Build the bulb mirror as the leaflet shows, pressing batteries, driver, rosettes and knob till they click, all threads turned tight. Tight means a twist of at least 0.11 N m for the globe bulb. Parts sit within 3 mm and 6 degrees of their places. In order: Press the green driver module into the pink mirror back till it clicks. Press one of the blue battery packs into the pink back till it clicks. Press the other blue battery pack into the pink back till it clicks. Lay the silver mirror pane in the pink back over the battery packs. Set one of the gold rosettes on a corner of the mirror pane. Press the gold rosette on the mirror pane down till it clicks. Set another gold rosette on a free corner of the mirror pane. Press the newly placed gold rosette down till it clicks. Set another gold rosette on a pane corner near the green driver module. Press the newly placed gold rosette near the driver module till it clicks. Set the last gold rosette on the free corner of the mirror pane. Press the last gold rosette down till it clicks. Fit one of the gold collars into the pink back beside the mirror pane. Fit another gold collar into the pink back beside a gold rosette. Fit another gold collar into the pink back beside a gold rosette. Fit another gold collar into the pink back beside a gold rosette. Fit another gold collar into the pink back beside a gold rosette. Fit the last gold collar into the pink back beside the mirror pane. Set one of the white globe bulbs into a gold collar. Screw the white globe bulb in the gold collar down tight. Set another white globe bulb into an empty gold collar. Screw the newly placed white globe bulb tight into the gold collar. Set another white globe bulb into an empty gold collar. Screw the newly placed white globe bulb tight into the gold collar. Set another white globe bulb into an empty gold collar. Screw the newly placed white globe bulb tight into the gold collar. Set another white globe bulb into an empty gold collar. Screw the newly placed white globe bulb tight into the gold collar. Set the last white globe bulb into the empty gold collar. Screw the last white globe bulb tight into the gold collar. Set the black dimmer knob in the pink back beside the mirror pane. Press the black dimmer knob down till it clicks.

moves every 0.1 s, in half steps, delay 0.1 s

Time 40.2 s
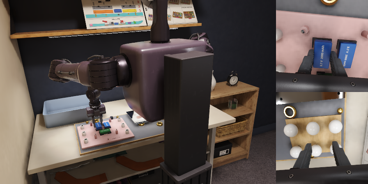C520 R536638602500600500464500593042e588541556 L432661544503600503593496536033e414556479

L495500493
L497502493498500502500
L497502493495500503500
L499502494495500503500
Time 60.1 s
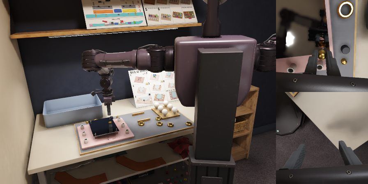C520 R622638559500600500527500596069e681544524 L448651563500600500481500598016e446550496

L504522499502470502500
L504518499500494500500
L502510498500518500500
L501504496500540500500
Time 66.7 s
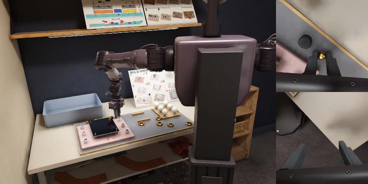C520 R622638559500600500527500596069e681543524 L459668584500600500557500582017e456556522

L490450490
L471432471
L447438454500502500500
L424464436
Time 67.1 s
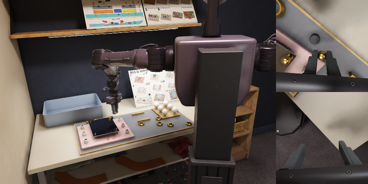C520 R622638559500600500527500596069e681543524 L454656581500600501558499582017e452552516

L414484426500502500500
L410488425500504500500
L410486425
L413486428500502502500
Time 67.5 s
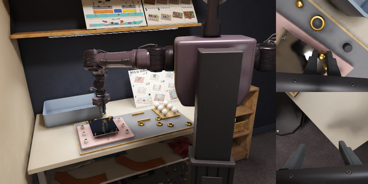C520 R621638559500600500527500596069e681543524 L434652565500600500560499580017e447550500

L427488439
L448492456500502500500
L473494474
L490496490
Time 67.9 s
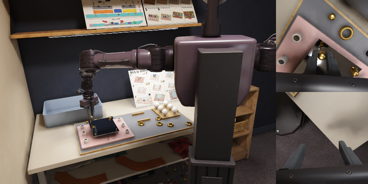C520 R622638559500600500527500596069e681543524 L420651553500600500561500580017e445549491

hold
hold
hold
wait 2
L504498499
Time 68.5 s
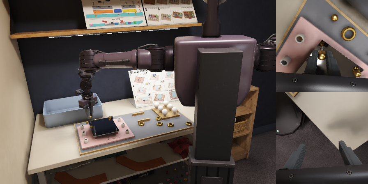C520 R622638559500600500527500596069e681543524 L419650553500600500561500580017e445549490

hold
hold
hold
L500502498500520500500
L500510498500540500500
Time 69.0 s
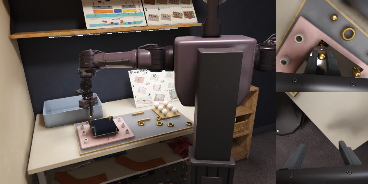C520 R622638559500600500527500596069e681543524 L420650553500600500561500580017e445549490

L500518498500540500500
L500522498500530500500
L500516498500506500500
L503508497500482502500
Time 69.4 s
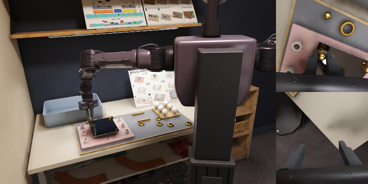C520 R622638559500600500527500596069e681543524 L419654553500600500580500560017e445549492

L501504496500458502500
L501504496502442500500
L502504498502436500500
L502504498500440500500
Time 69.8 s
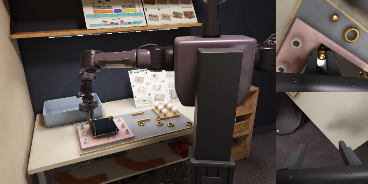C520 R622638559500600500527500596069e681543524 L419656553500600500560500580017e445549493

L500504498500464500500
L500504498500488500500
hold
hold
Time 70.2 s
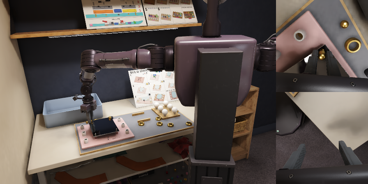C520 R622638559500600500527500596069e681543524 L419658553500600500534500594017e445549494

L500500498500500500510
L500500498500500500508
hold
hold
hold
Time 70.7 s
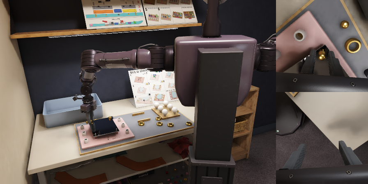C520 R622638559500600500527500596069e681543524 L419658553500600500534500594026e445550494

hold
L503488497
L503472497
L499470487
